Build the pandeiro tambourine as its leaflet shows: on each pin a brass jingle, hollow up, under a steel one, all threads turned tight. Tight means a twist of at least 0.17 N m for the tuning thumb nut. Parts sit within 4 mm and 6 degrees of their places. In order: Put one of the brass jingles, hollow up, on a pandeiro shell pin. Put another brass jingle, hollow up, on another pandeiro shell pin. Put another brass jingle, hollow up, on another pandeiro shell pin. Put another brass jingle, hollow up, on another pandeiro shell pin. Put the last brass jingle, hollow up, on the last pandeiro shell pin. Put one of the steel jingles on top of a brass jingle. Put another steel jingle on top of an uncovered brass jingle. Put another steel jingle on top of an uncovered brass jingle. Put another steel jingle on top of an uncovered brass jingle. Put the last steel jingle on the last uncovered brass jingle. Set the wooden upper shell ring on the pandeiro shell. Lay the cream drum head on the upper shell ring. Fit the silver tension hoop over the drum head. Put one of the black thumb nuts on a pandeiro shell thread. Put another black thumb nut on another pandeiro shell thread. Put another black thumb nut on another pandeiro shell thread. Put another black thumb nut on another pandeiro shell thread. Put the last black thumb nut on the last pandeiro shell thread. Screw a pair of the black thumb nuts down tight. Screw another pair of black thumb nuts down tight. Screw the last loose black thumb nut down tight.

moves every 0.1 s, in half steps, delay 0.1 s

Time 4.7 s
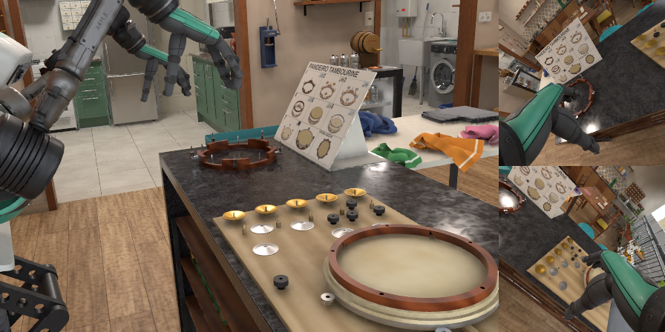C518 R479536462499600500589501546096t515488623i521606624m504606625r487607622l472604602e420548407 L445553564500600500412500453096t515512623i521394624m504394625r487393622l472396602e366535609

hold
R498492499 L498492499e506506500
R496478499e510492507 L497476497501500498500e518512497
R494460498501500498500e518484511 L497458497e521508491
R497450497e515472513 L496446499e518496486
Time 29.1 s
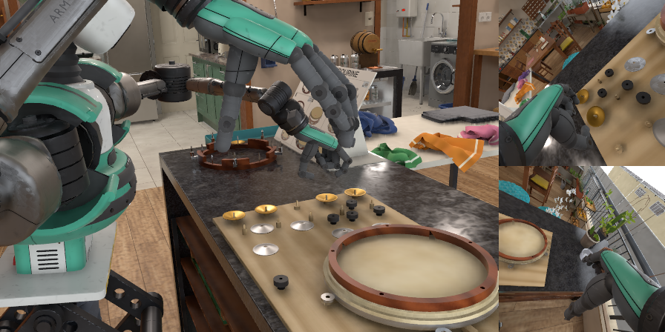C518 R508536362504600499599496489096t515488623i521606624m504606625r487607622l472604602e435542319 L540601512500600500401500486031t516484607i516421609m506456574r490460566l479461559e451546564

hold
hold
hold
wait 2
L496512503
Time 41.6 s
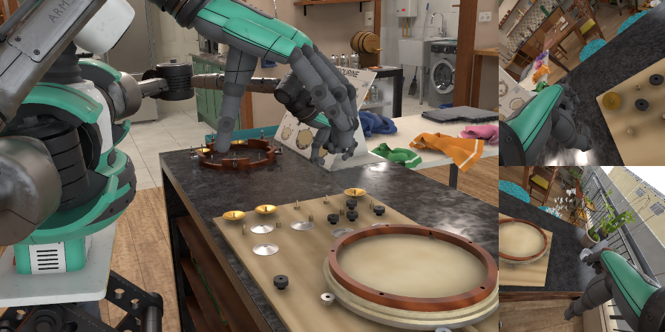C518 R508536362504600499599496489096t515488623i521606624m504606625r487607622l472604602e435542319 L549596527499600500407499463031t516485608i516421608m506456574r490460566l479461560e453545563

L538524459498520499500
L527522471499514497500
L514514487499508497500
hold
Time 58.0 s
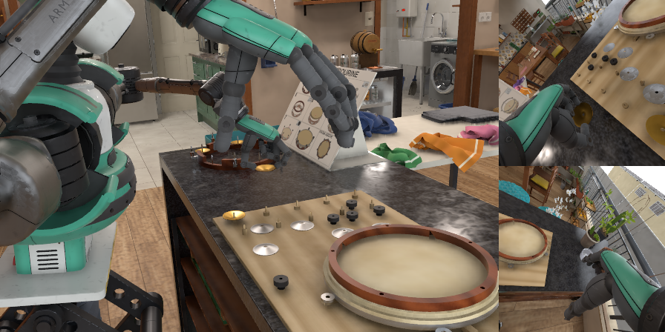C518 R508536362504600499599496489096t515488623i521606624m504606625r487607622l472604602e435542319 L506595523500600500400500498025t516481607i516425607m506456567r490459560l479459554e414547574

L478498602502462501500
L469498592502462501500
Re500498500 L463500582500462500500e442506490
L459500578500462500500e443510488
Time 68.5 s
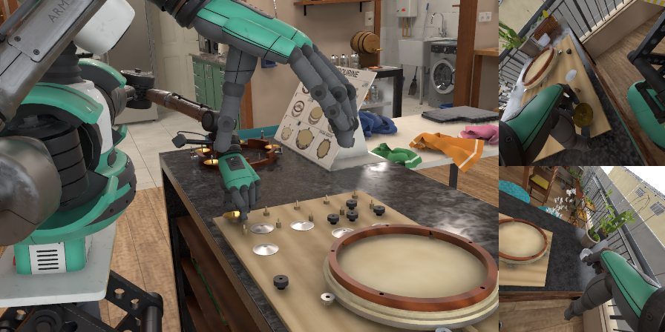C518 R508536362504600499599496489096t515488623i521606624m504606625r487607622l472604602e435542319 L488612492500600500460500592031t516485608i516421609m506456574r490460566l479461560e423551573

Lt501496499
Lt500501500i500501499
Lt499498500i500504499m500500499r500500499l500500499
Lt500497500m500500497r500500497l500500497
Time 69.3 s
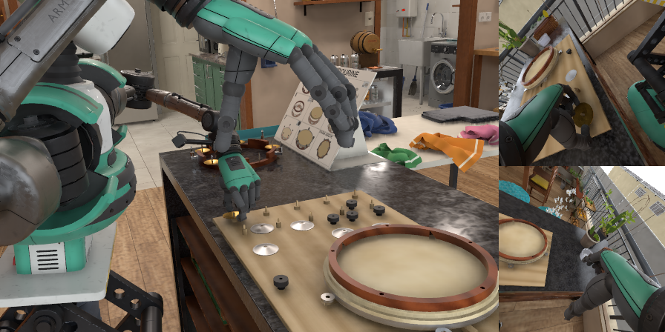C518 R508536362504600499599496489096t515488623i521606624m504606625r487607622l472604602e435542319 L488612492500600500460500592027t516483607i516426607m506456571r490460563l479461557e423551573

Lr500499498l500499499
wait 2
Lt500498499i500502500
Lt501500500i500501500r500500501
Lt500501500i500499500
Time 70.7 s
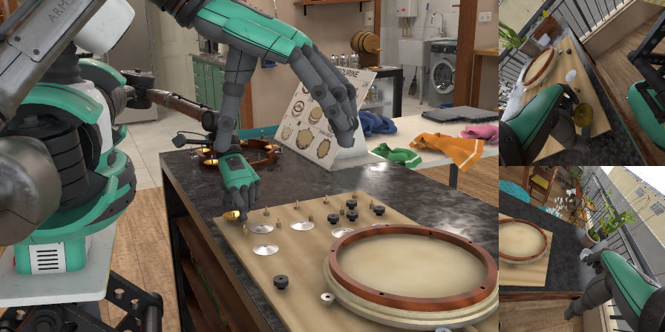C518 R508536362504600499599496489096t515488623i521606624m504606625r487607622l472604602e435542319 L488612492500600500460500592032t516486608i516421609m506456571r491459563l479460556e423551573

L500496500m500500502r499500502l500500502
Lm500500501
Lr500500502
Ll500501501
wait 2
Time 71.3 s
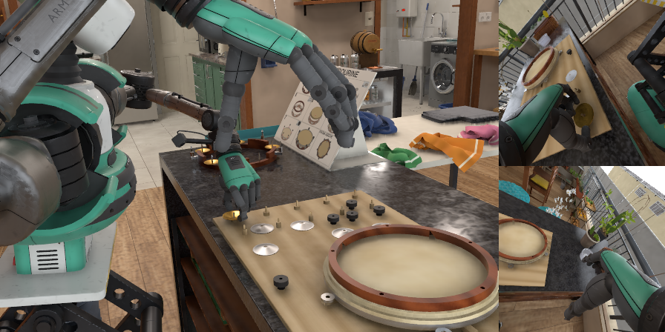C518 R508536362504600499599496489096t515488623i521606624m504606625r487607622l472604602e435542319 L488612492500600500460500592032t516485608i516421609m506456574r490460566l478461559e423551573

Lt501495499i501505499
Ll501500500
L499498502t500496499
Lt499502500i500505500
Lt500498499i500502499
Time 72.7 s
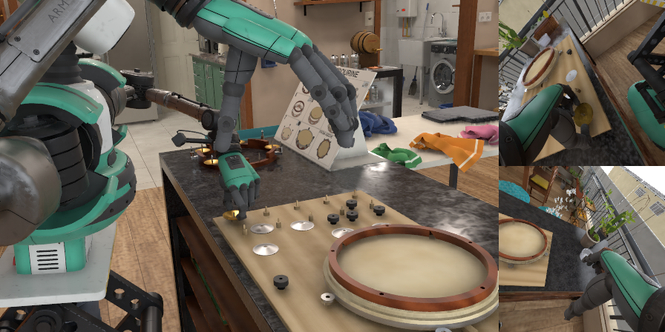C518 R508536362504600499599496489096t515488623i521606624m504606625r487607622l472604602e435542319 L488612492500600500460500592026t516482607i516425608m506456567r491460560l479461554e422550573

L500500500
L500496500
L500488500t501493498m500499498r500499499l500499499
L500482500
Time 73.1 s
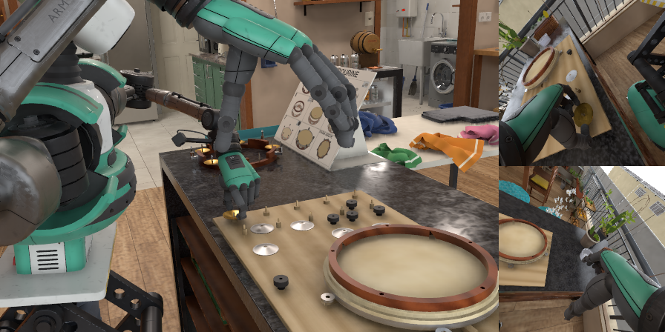C518 R508536362504600499599496489096t515488623i521606624m504606625r487607622l472604602e435542319 L488611492500600500460500592026t516482607i516425608m506456564r490460558l479460552e423550573

L500480500
L499474502r500499499l500499499
L499466502
L501460507500492500500
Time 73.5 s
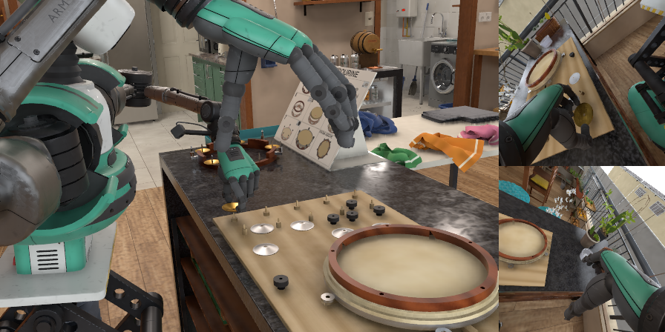C518 R508536362504600499599496489096t515488623i521606624m504606625r487607622l472604602e435542319 L488606493500600500460500592027t516482607i516425608m506455563r490459557l478458551e422550574

L503460515500480500500r500499499
L503466529499472502500
L504472543499466502500
L507478551500464500500
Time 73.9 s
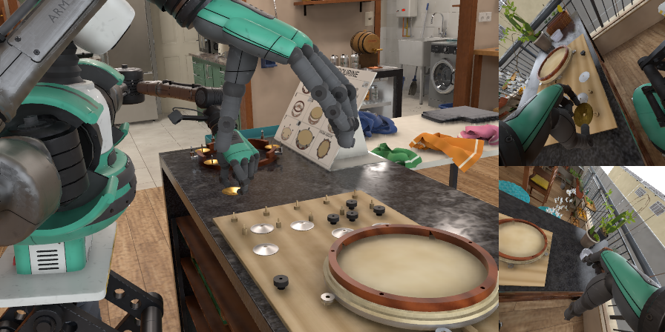C518 R508536362504600499599496489096t515488623i521606624m504606625r487607622l472604602e435542319 L489598497500600499446500584027t516482607i516425608m506455563r490458556l478458551e417548574

L506488548500464500500
L505494546502462501500
L506498548502462501500
L506498553500462500500
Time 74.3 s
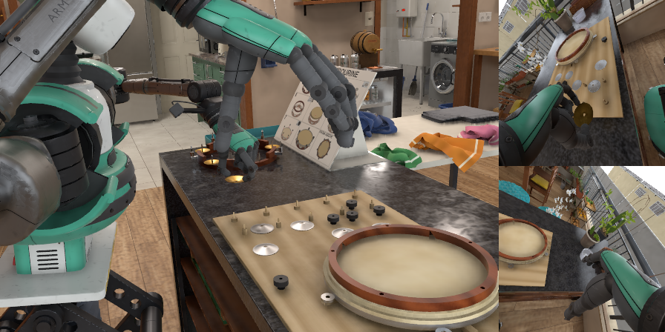C518 R508536362504600499599496489096t515488623i521606624m504606625r487607622l472604602e435542319 L490596508500600500425500566027t516482607i516425608m506455563r490458556l478458551e406547574

L507500556500462500500
L506500557500462500500
L506500557502464501500e469506495
L507498556502464501500
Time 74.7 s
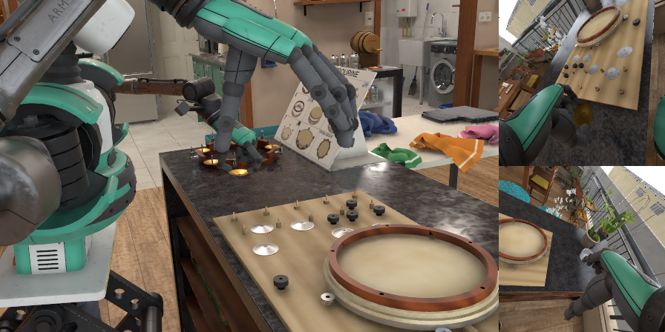C518 R508536362504600499599496489096t515488623i521606624m504606625r487607622l472604602e435542319 L491596520500600499409500542027t516482607i516425608m506455563r490458556l478458551e397547572

L509500557500462500500
L509500557500462500500
L507500556502462501500
L507498556503464499500
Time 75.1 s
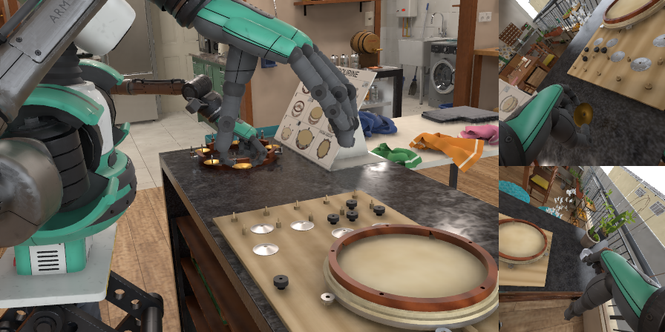C518 R508536362504600499599496489096t515488623i521606624m504606625r487607622l472604602e435543319 L493596532500600499401500515027t516482607i516425608m506455563r490458556l478458551e392547571

L507500556501464498500
L507500556500462500500
L507500556502462501500
L507500556502462501500e501504503
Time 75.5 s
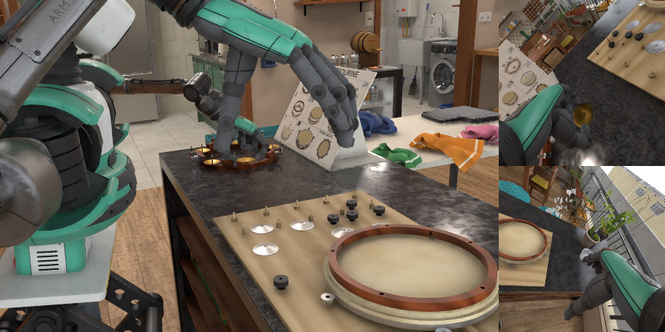C518 R508536362504600499599496489096t515488623i521606624m504606625r487607622l472604602e435543319 L494596545500600499401500487027t516482607i516425608m506455563r490458556l478458551e390547570

L508500558500462500500e504506502
L509498557500464500500e507504504
L507500556502464501500
L507500556502462501500
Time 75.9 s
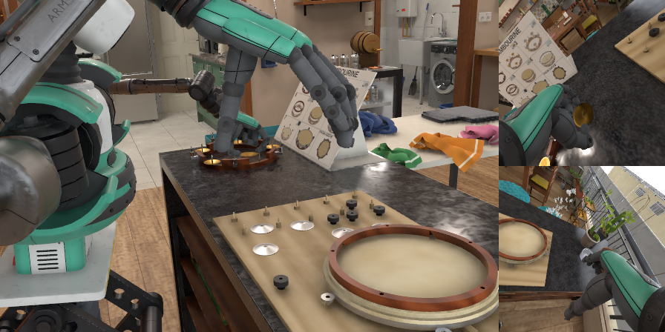C518 R508536362504600499599496489096t515488623i521606624m504606625r487607622l472604602e435542319 L496596557500600499408500460027t516482607i516425608m506455563r490458556l478458551e390548570

L507500556502462501500
L507498556502462501500
L506500557500462500500
L506500557500462500500
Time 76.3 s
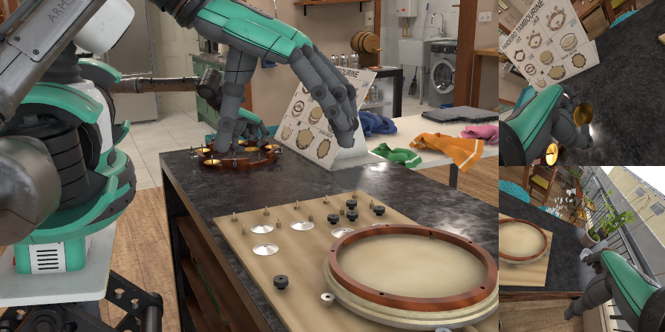C518 R508536362504600499599496489096t515488623i521606624m504606625r487607622l472604602e435542319 L497596569500600500424499436027t516482607i516425608m506455563r490458556l478458551e394547571

L507498556502462501500
L507498556502464501500
L508500554502464501500
L508502554500462500500
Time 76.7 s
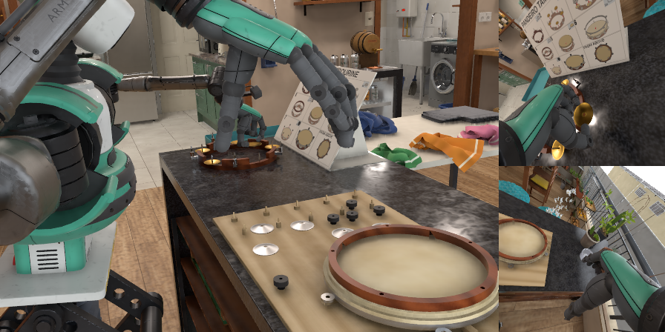C518 R508536362504600499599496489096t515488623i521606624m504606625r487607622l472604602e435542319 L498596581500600499444499417027t516482607i516425608m506455563r490458556l478458551e399547572

L506504553501462498500
L506504553503464499500
L508506554502464501500
L506506548502470501500
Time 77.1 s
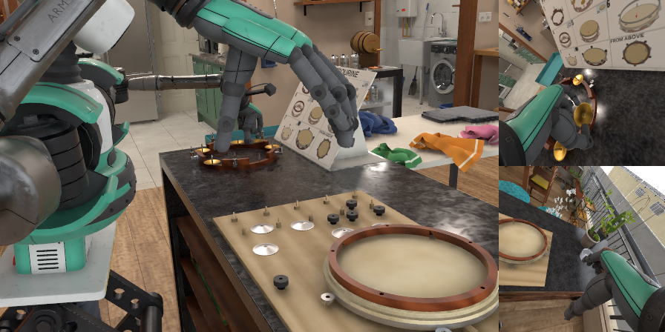C518 R508536362504600499599496489096t515488623i521606624m504606625r487607622l472604602e435542319 L500597593500600500469500405027t516482607i516425608m506455563r490458556l478458551e405547574

L504504536500478500500
L501502519500488500500
L499500506
hold
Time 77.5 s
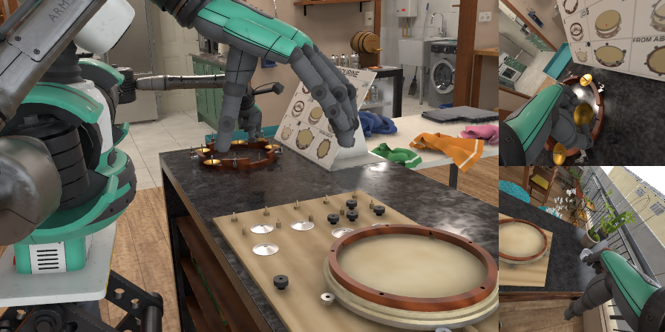C518 R508536362504600499599496489096t515488623i521606624m504606625r487607622l472604602e435542319 L500598599500600499483499401027t516482607i516425608m506455563r490458556l478458551e410547574

hold
hold
hold
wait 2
L506516494
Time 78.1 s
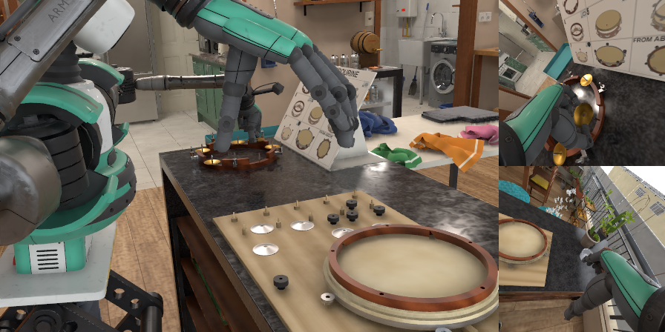C518 R508536362504600499599496489096t515488623i521606624m504606625r487607622l472604602e435542319 L500598599500600500483500401027t516482607i516425608m506455563r490458556l478458551e410547574

L510530489
L508534493
L505532496
L501524498
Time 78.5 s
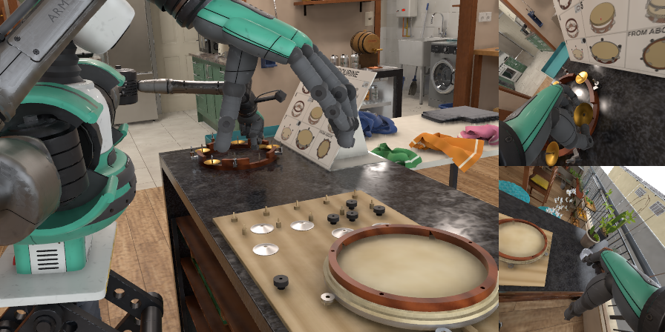C518 R508536362504600499599496489096t515488623i521606624m504606625r487607622l472604602e435542319 L502604598500600500483500401027t516482607i516425608m506455563r490458556l478458551e412548574

L500518500
L500520500
L501524498
L498526499
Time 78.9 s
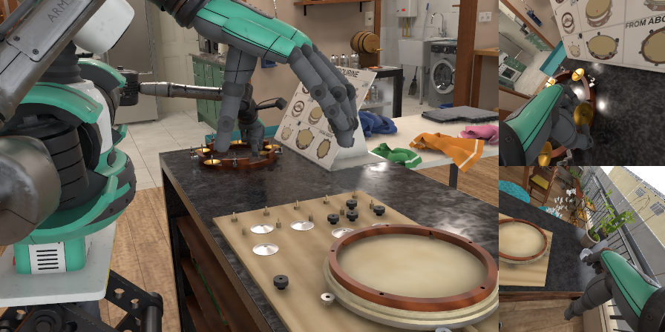C518 R508536362504600499599496489096t515488623i521606624m504606625r487607622l472604602e435542319 L502609598500600500483500401027t516482607i516425608m506455563r490458556l478458551e413549574

L498524499
L500514500
hold
hold
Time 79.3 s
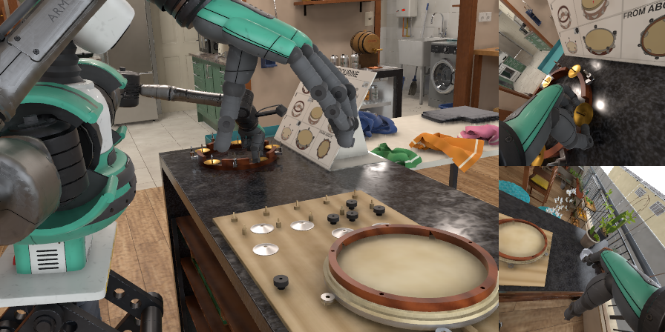C518 R508536362504600499599496489096t515488623i521606624m504606625r487607622l472604602e435542319 L502613598500600500483500401027t516482607i516425608m506455563r490458556l478458551e413549574

Lt501495499i501506499
Lt500498500i500502500
Lt500501500i500499500
Lt499502500
Li500497500
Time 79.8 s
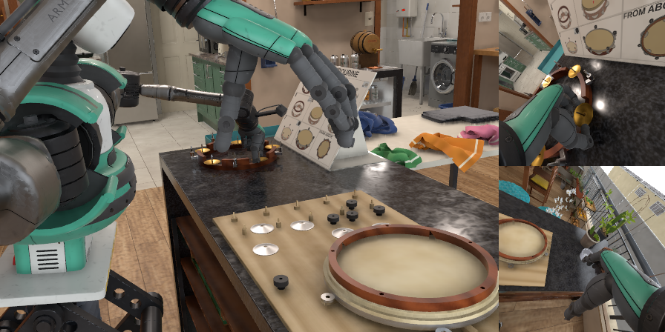C518 R508536362504600499599496489096t515488623i521606624m504606625r487607622l472604602e435542319 L502613598500600500483500401027t516482607i516425608m506455563r490458556l478458551e413549574

Lt500502501i500496501m500501503r500501502l500501502
Li499497500m500500506r500503503l500502504
Lt500501500m500500506r500502506l501503504
Lm500500506l501501504
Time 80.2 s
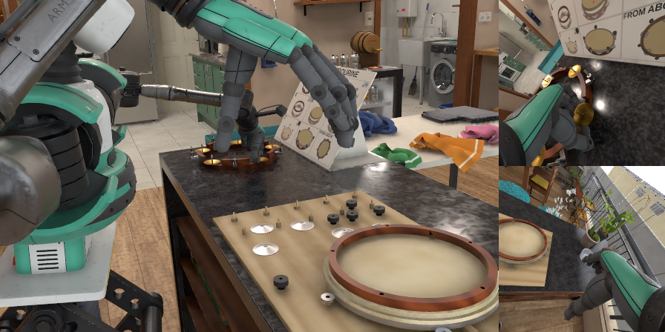C518 R508536362504600499599496489096t515488623i521606624m504606625r487607622l472604602e435542319 L502613598500600500483500401031t516485608i516421608m506456567r490460558l478460554e413549574

Lm500501505r500500503l500500503
L500496500m500501504r500500502l500500504
L501482498500502500500r500500502
L501462494500506500500r500500502
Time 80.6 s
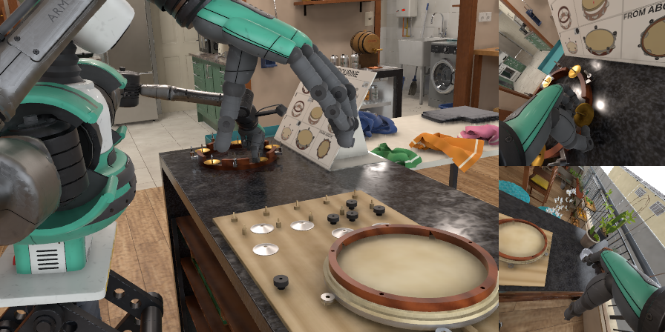C518 R508536362504600499599496489096t515488623i521606624m504606625r487607622l472604602e435542319 L502612598500600500483500402031t516485607i516421608m506457573r490460563l478461558e413549574

L503444486500516500500m500500501r500500502
L505436473500526500500r500500502
L507446456500530500500
L510460442500532500500
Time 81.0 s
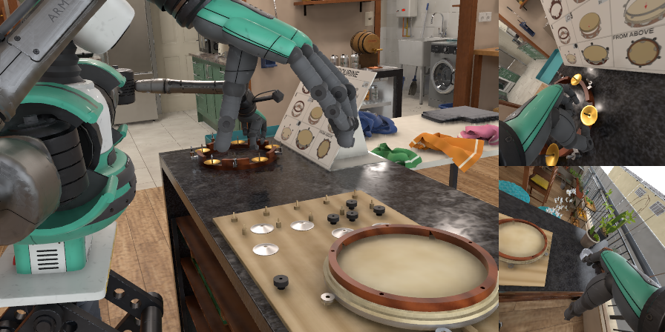C518 R508536362504600499599496489096t515488623i521606624m504606625r487607622l472604602e435542319 L503600594500600500469500405031t516485607i516421608m506457574r490460565l478461559e410548574

L512476430500534500500
L513488423500536500500
L514496417499536502500
L517500412499536502500
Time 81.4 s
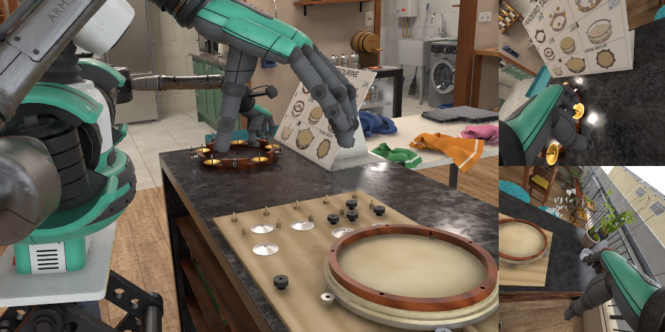C518 R508536362504600499599496489096t515488623i521606624m504606625r487607622l472604602e435542319 L506596578500600501446500416031t516485607i516421608m506457574r490460566l478461559e408547574

L516500409498536499500
L516500409498536499500
L515500411500536500500
L515500411500536500500
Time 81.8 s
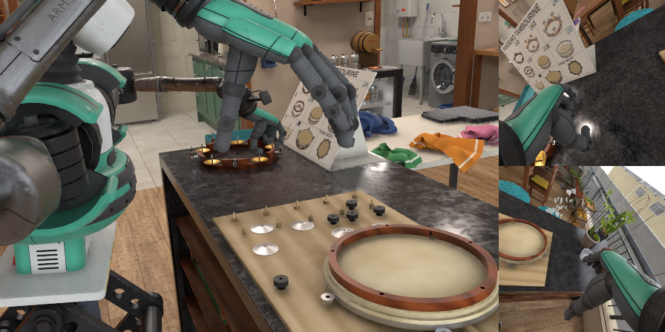C518 R508536362504600499599496489096t515488623i521606624m504606625r487607622l472604602e435542319 L510596559500600501425500433031t516485607i516421608m506457574r490460566l478461559e411547574

L515500411498536499500e529496502
Re504504500 L515500411497536501500e534492500
L518498410498538499500
L518500410500536500500
